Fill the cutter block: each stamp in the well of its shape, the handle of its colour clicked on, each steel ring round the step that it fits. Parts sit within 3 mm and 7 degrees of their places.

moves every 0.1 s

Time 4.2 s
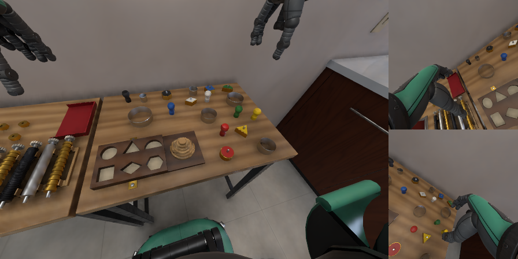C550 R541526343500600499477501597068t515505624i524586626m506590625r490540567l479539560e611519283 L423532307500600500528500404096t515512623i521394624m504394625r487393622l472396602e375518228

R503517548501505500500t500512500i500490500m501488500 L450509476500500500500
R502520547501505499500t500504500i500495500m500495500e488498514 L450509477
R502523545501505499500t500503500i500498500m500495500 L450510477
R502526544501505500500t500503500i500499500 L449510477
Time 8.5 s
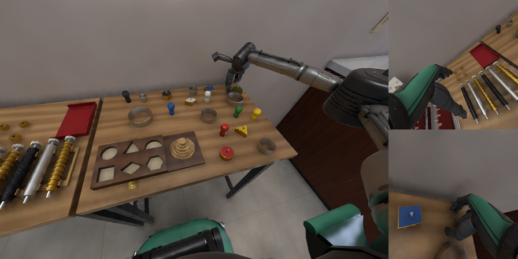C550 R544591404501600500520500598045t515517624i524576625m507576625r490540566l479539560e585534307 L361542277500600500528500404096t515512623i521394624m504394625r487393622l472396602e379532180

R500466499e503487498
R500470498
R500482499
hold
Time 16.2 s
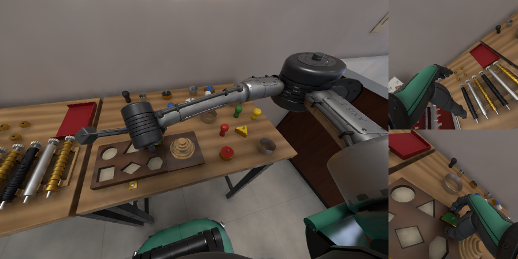C550 R467590312499600500474500597045t515517624i524577625m506575625r490540561l478540555e555533315 L361543277500600500528500404096t515512623i521394624m504394625r487393622l472396602e379532180

R501493501r500500504l500500502
R502478503t500500501i500501500m500501500r500500505l501499504e504487500
R509471513500499500500t500498500i500502500m500504500r500500502e515483499
R519476528500497500500t500499500i500501500r500500502e531488496
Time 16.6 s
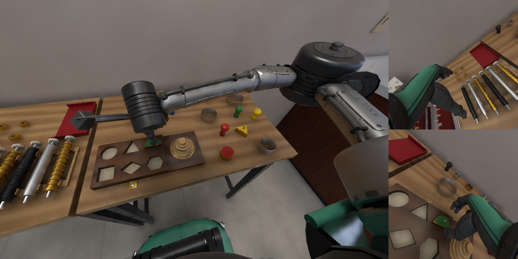C550 R470581316500600500473500596050t515514624i524579625m506578625r490540566l479539559e558529315 L361542277500600500528500404096t515512623i521394624m504394625r487393622l472396602e379532180

R526486540500496500500e540495493
R529493546500496500500e540498491
R529498546500496500500e536501490
R528499546501496500500e533502489
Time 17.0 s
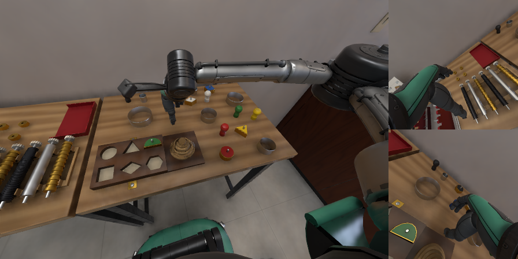C550 R482579335500600500467500594052t515514624i524580625m506580625r490540566l479539559e574528312 L361542277500600500528500404096t515512623i521394624m504394625r487393622l472396602e379532180

R528499545501497500500e529502489
R529499544500497500500e523502490
R529500545500496500500e519503491
R529499546501496500500e516502492
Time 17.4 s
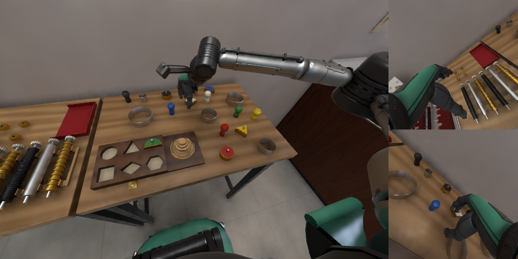C550 R494579355500600500461500592052t515514624i524580625m506580625r490540566l479539559e584529308 L361542277500600500528500404096t515512623i521394624m504394625r487393622l472396602e379532180

R529499545501496500500e511502494
R529499545500496500500e507502496
R528499545500496501500e502502499
R528500545501497500500e500502500
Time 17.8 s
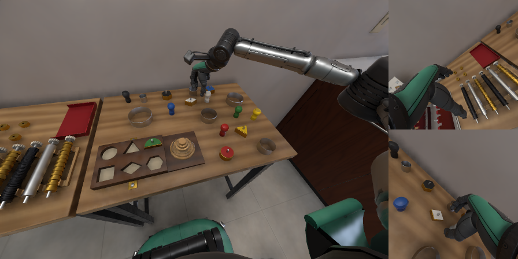C550 R506579375500600499456501590052t515514624i524580625m506580625r490540566l479539559e587530306 L361543277500600500528500404096t515512623i521394624m504394625r487393622l472396602e379532180

R529500545501497500500
R529499545501496500500
R526499541501496500500
R523500535501497500500
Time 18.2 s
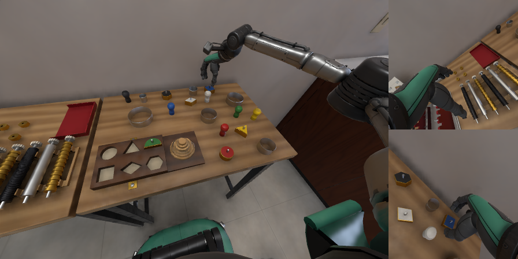C550 R517579394500600499451500587052t515514624i524580625m506580625r490540566l479539559e584531308 L361542277500600500528500404096t515512623i521394624m504394625r487393622l472396602e379532180

R515500524
R507499510
hold
hold
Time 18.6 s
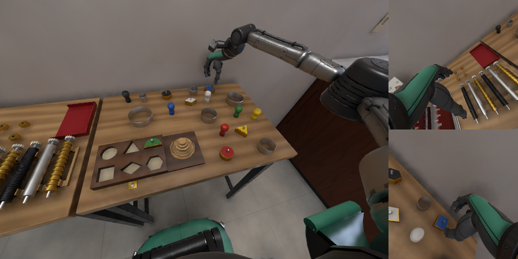C550 R520579399500600500450500587052t515514624i524580625m506580625r490540566l479539559e581532309 L361542277500600500528500404096t515512623i521394624m504394625r487393622l472396602e379532180

hold
R500511500500499499500
R499522500
R499528500
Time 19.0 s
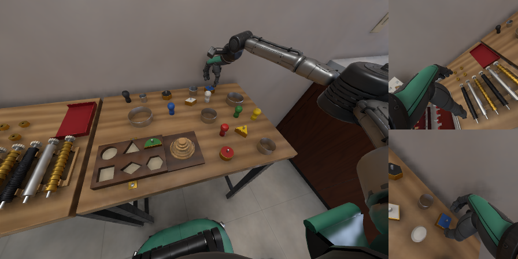C550 R520585399500600500450500586052t515514624i524580625m506580625r490540566l479539559e581534309 L361542277500600500528500404096t515512623i521394624m504394625r487393622l472396602e379532180

R500528500t500503500i500497500m500498500e500507499
R500521499t500509500i500492500m500492500
R500512499t500502500i500499500m500498500
R500505499t500506500i500498500m500498500r500500499l500500499
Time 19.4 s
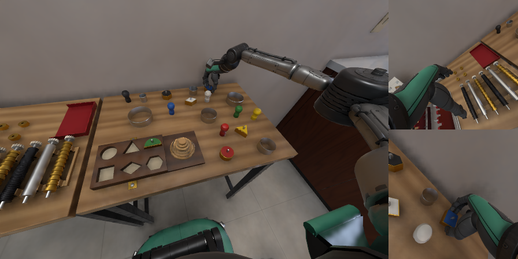C550 R520593398500600500450500586043t515518624i524576625m506576625r490540566l479539559e581536309 L361542277500600500528500404096t515512623i521394624m504394625r487393622l472396602e379532180

R500502500t500511498i499496499m500496499r500500497l500500498
Rt501515497i499492499m500493498l501500497
Rr500500497
Rt501512498i500492499m500493499r500500497l501501497
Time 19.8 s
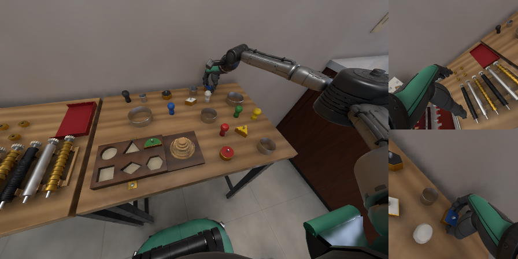C550 R520593399500600500450500586036t515523624i523574625m506574624r490540563l479539556e581536309 L361542277500600500528500404096t515512623i521394624m504394625r487393622l472396602e379532180

Rr500500497
R500497499r500500497l500500498
R500486500r500500497l500500498
R499473499
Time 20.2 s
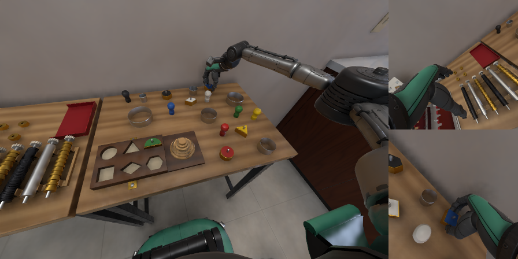C550 R520589398500600500450500586036t515522624i524573625m507573625r490540559l479540553e581536309 L361542277500600500528500404096t515512623i521394624m504394625r487393622l472396602e379532180

R493464490500497500500
R486462480500493500500t501513497i499494499r500501498l500501499
R478473470500489500500
R472488462500486500500e510494495
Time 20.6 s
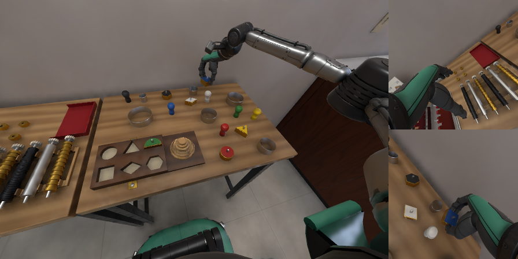C550 R513576388501600501439500580036t515523624i524573625m507573625r490541557l479541552e584531308 L361542277500600500528500404096t515512623i521394624m504394625r487393622l472396602e379532180

R469497458499485500500r499501499l500501499e509496495
R468499456499485501500e507499496
R469501456499485500500e504501498
R468500457499485500500r500502499e500501500
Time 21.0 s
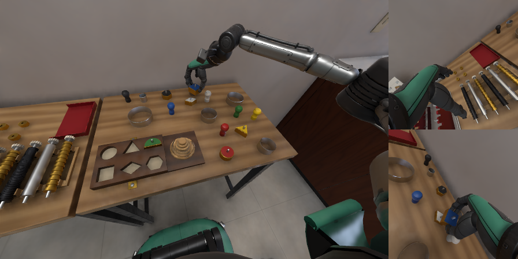C550 R499576369501600501423500564036t515523624i524573625m507573625r490542557l478542551e587530306 L361542277500600500528500404096t515512623i521394624m504394625r487393622l472396602e379532180

R468500457499485500500e498501501
R468500457500484501500e496500502
R468500456500484500500
R469500456499485500500
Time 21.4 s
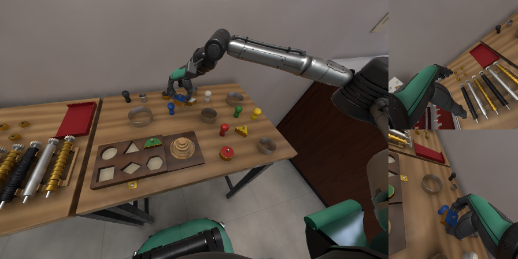C550 R486576350500600501410500544036t515523624i524573625m507573625r490543556l478542551e586531307 L361542277500600500528500404096t515512623i521394624m504394625r487393622l472396602e379532180

R469500457499485500500
R468500457499485500500
R468499457500485501500e482498508
R468499457500485501500
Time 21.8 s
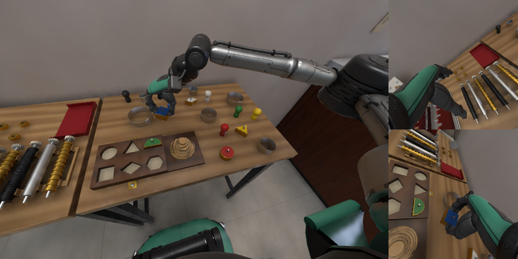C550 R472576331500600501403500523036t515523624i524573625m507573625r490543556l478542551e579531310 L361542277500600500528500404096t515512623i521394624m504394625r487393622l472396602e379532180

R469499457500485500500
R469499457499485500500
R469499457499485500500
R469500457500485500500e470499507
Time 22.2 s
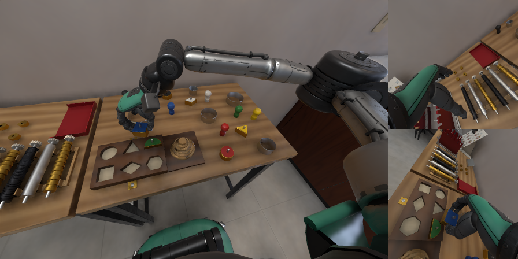C550 R459576312500600500400500500036t515523624i524573625m507573625r490543556l478542551e569531313 L361542277500600500528500404096t515512623i521394624m504394625r487393622l472396602e379532180

R468501457500485500500e468498506
R468501457500485501500e465500505
R469505457500485501500e464504503
R471510460500486500500e464506501
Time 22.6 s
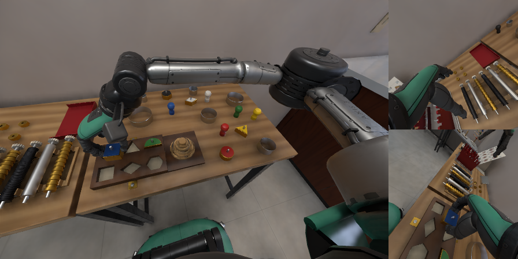C550 R445578293500600501403500477036t515523624i524573625m507573625r490543556l478542551e553532315 L361542277500600500528500404096t515512623i521394624m504394625r487393622l472396602e379532180

R478516469500489500500e471508499
R486521479500493500500
R493514490500497501500
hold
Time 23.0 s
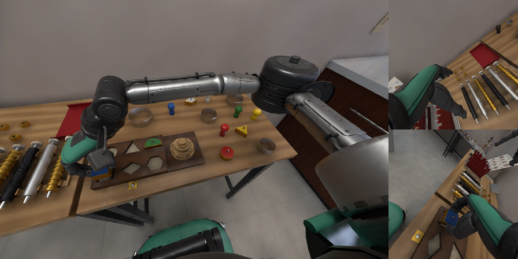C550 R440585286500600501405500469036t515523624i524573625m507573625r490543556l478542551e544535315 L361543277500600500528500404096t515512623i521394624m504394625r487393622l472396602e379532180

hold
hold
R499503500499502500500
R498508500499503500500
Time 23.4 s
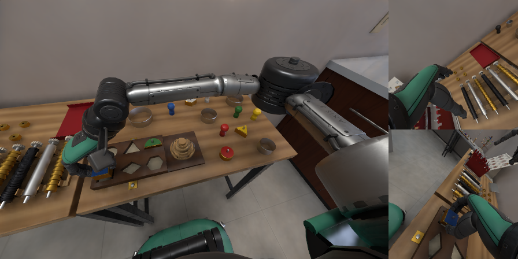C550 R440586286500600500404500470036t515523624i524573625m507573625r490543556l478542551e544536315 L361543277500600500528500404096t515512623i521394624m504394625r487393622l472396602e379532180

R499508500
R500506500
R501507500
R501507500
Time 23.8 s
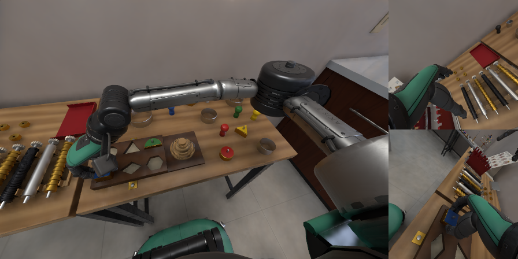C550 R440589286500600500404500471036t515523624i524573625m507573625r490543556l478542551e544537315 L361543277500600500528500404096t515512623i521394624m504394625r487393622l472396602e379532180

R500504500
hold
hold
Rt502512498m499494498
Rt502509498i500495499m499495498
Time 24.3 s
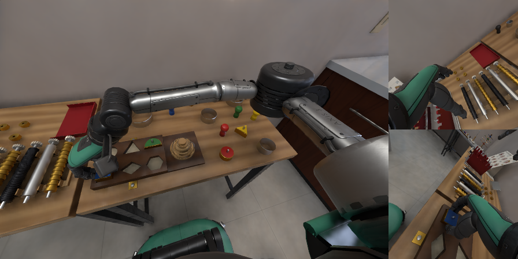C550 R439590286500600500404500471036t515523624i524573625m506573625r490543556l478542551e544538315 L361543277500600500528500404096t515512623i521394624m504394625r487393622l472396602e379532180

Rt500503500i500498500m500498500
Rt499500500i500501500m501501500
Rt499499500i500501500m501502500
Rt500499500i500502500m500502500
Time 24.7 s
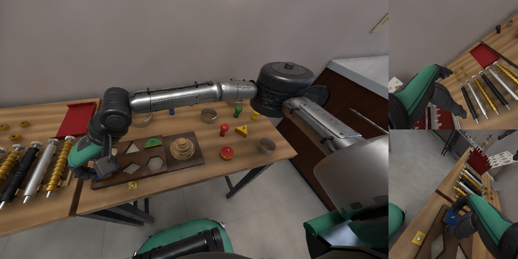C550 R439590286500600500404500471039t515521624i524575625m507575625r490543556l478542551e544538315 L361543277500600500528500404096t515512623i521394624m504394625r487393622l472396602e379532180

R500499500t500498500i500503500m500502500
Rt500494500i500506500m500505500r500499501l500499501
Rt500493500m500505500r500500503l500499504
Rr500499504l500499503
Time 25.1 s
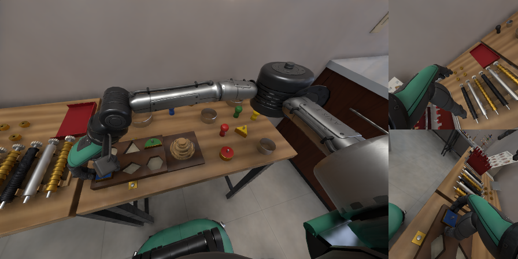C550 R439590286500600500404500471049t515516624i524580625m507580625r490542557l478541552e544538315 L361543277500600500528500404096t515512623i521394624m504394625r487393622l472396602e379532180

R501499500t500499500i500499500m499500500r500497504l501499505
R501488500t500495500i500503500m500504500r500498505l501499504
R502472500t500496500r500500504l501499504
R517471503500497500500m500503500r500501503l500500502e517486502
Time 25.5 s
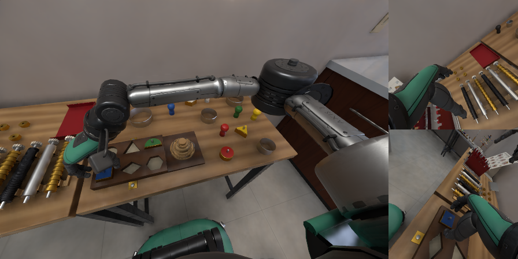C550 R440584286500600500404500471057t515511624i524583625m507583625r490540563l479539558e544536315 L361543277500600500528500404096t515512623i521394624m504394625r487393622l472396602e379532180

R538481507500494500500r500500502l500500502e537492502
R551490511500492500500e550501499
R555496512500491500500r500499501e552505494
R555499512499491500500e552506489
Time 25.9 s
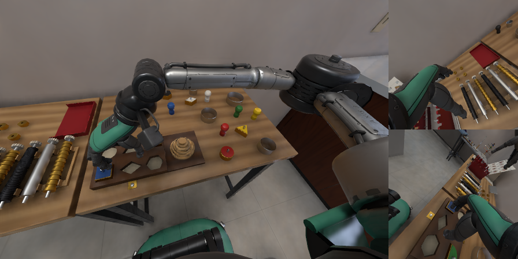C550 R459578290499600501408499461059t515510624i524583625m506584625r490540565l478539560e563534314 L361542277500600500528500404096t515512623i521394624m504394625r487393622l472396602e379532180

R554500511499491499500r500500501e551506486
R554500511500491499500e548505483
R555501511500490499500e547503479
R555500512500490499500e544501476
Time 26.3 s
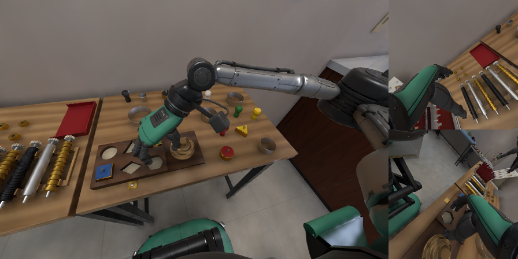C550 R482578296499600501414499449059t515510624i524584625m506584625r490540566l478539560e585536307 L361542277500600500528500404096t515512623i521394624m504394625r487393622l472396602e379532180

R555499512499491499500e540500474
R555500511499491499500e537499472
R555500511500491499500e535498470
R555500511500490499500e531496470
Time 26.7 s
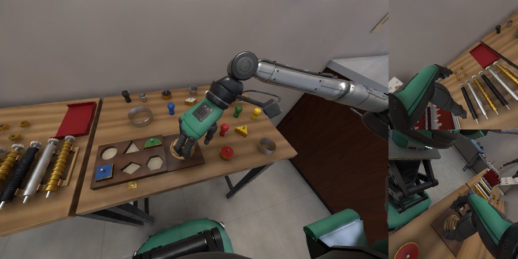C550 R506578301499600500422499438059t515510624i524584625m506584625r490540566l478539560e602536295 L361542277500600500528500404096t515512623i521394624m504394625r487393622l472396602e379532180

R555501512500490499500
R550500511500492500500
R542500509499493500500
R528501506499495499500
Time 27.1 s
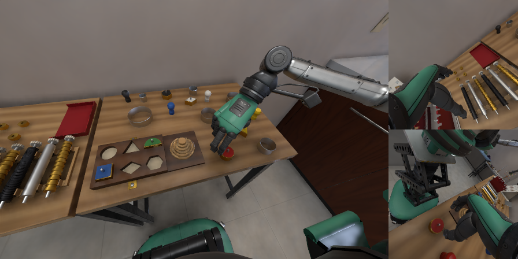C550 R527578305498600500430499429059t515510624i524584625m506584625r490540566l478539560e612534283 L361542277500600500528500404096t515512623i521394624m504394625r487393622l472396602e379532180

hold
hold
R500500500
hold
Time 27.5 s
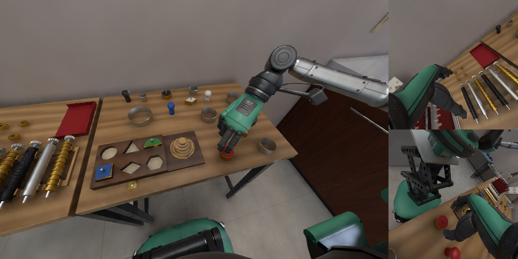C550 R530578306499600500431499427059t515510624i524584625m506584625r490540566l478539560e613534282 L361542277500600500528500404096t515512623i521394624m504394625r487393622l472396602e379532180

R500507500
R499518500500500499500
R500526500
R500530500t500501500i500499500m500499500
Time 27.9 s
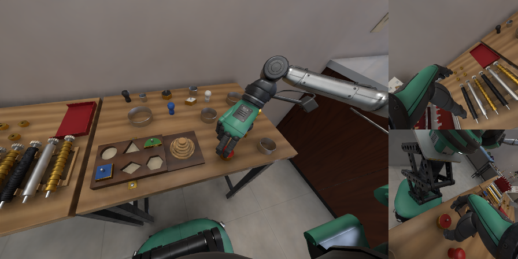C550 R529585306500600500431500427059t515510624i524584625m506584625r490540566l478539560e613535282 L361542277500600500528500404096t515512623i521394624m504394625r487393622l472396602e379532180

R500525500t500507500i500493500m500493500
R500515499501500500500t500512500i500488500m500488500
R500507499t500502500i500499500m500499500
Rt500506499i500498499m500498499r500500499l500500499
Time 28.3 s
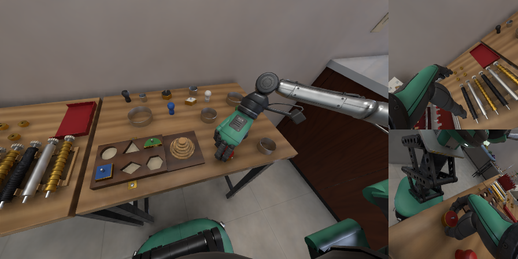C550 R529592306500600500431500427043t515518625i524576625m506576625r490540566l478539560e613537282 L361542277500600500528500404096t515512623i521394624m504394625r487393622l472396602e379532180

Rt501511498i499495499m500496499r500500497l501500497
Rt501515497i499492499m500492498
Rt501512498r500500497l501501497
Rt501513498i499492499m500493499r500500497l501500497
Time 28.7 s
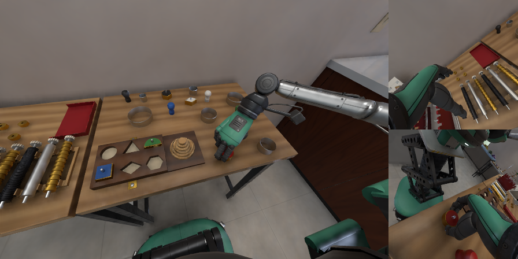C550 R529593306500600500431500427040t515521624i524575625m506575625r490540563l479540557e613537282 L361542277500600500528500404096t515512623i521394624m504394625r487393622l472396602e379532180

R500499500r500500497l500500498
R499490500r500500497l500500498
R496478500500501500500
R485469499500505500500r500501497l500501498
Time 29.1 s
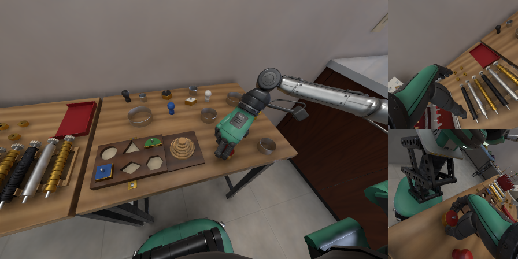C550 R529588306500600500431500428040t515520624i524574625m506575625r490540559l479540554e613536282 L361542277500600500528500404096t515512623i521394624m504394625r487393622l472396602e379532180

R471465499500509500500e490493515
R459471498499513500500
R452481498499515500500i500493499r499501499l500501498
R448490498500516500500
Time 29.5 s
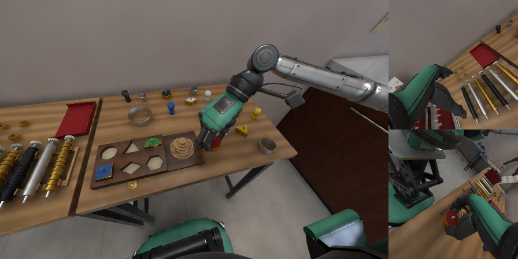C550 R513576305501600500419500441040t515520624i524574625m506575625r490541557l478541552e606535291 L361542277500600500528500404096t515512623i521394624m504394625r487393622l472396602e379532180

R447495498500517500500
R446498498500518501500t500513497r500501499e470499526
R446500498500518501500e468496525
R446500498501517501500
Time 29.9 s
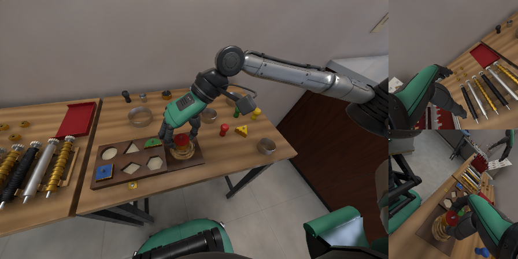C550 R489575304501600499407501464040t515520624i524574625m506575625r490542556l478542551e592534303 L361542277500600500528500404096t515512623i521394624m504394625r487393622l472396602e379532180

R446501498501517501500
R446500498501517501500
R446500498501517501500e455492518
R446501498501517501500e452491515
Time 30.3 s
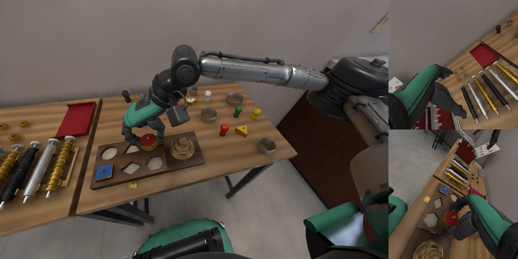C550 R466575303501600500401501488040t515520624i524574625m506575625r490542556l478542551e573532312 L361542277500600500528500404096t515512623i521394624m504394625r487393622l472396602e379532180

R447502498501518501500e450492512
R447505498500518501500e449495508
R448509499500517501500e447498503
R457515499501514501500
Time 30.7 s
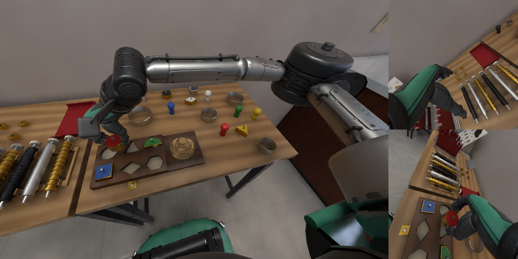C550 R443577302501600499401501514040t515520624i524574625m506575625r490542556l478542551e550529315 L361542277500600500528500404096t515512623i521394624m504394625r487393622l472396602e379532180

R471522499501509501500
R486519500501505501500
R495509501t502513498r500501499
hold
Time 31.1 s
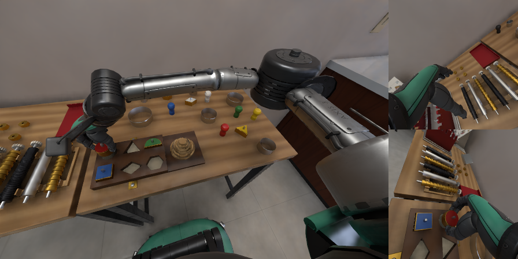C550 R435584302500600500403500523040t515520624i524574625m506575625r490542556l478542551e542532315 L361542277500600500528500404096t515512623i521394624m504394625r487393622l472396602e379532180

hold
R501505499
R500509499
R500509500
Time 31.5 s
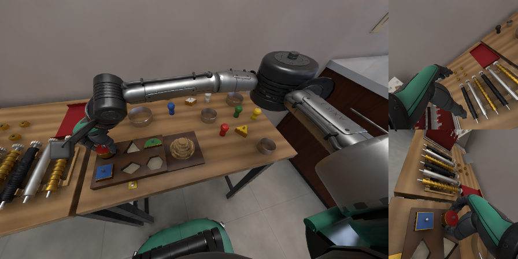C550 R435586302499600500403500523040t515520624i524574625m506575625r490543556l478542551e542534315 L361542277500600500528500404096t515512623i521394624m504394625r487393622l472396602e379532180

R500507501
R500507500
R500507500
hold
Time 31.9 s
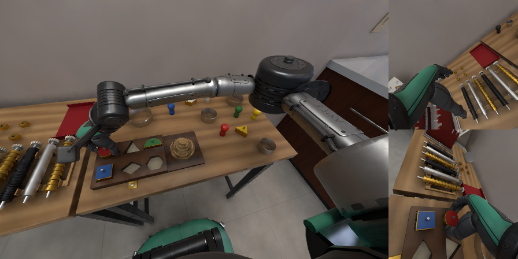C550 R435590302499600500403499523040t515520624i524574625m506575625r490543556l478542551e542535315 L361542277500600500528500404096t515512623i521394624m504394625r487393622l472396602e379532180

hold
R501500499
hold
Rt501510498i499495499m500495498
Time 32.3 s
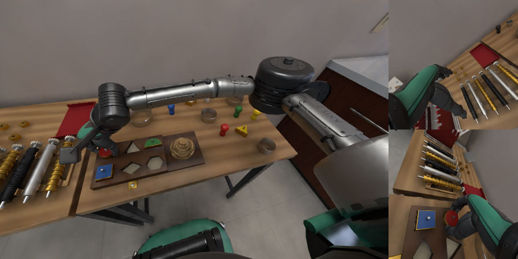C550 R435590302499600500403499523040t515520624i524574625m506575625r490543556l478542551e542536314 L361542277500600500528500404096t515512623i521394624m504394625r487393622l472396602e379532180

R500499500500500499500t500503500i500498500m500498500
Rt500499500i500501500m500501500
Rt500498500i500501500m500501500
Rt500498500i500502500m500502500
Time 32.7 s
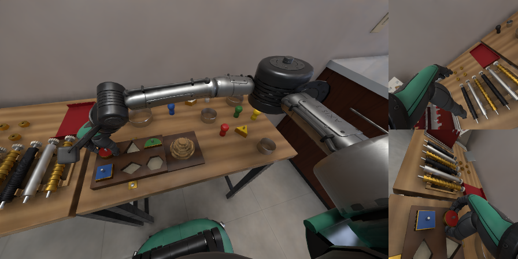C550 R435590302500600500403500523043t515518624i524576625m506576625r490543556l478542551e541535314 L361542277500600500528500404096t515512623i521394624m504394625r487393622l472396602e379532180

Rt500498500i500502500m500502500
Rt500495500i500505500m500505500r500499501l500499501
Rt500492500i500507500m500507500r500499502
Rr500498506l501498505
